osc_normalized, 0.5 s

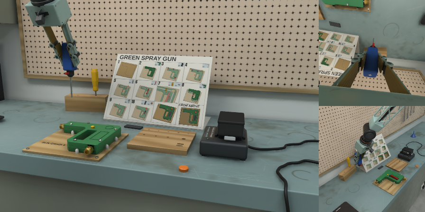R 957 248 251, 48 -3 -88, 5 100 -1, 41. Camera -65 -395 349, 94 25 -24, 26 -97 1

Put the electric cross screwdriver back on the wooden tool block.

[0.650, 0.328, 0.002, 0.003, -0.002, 0.297, 0.64]
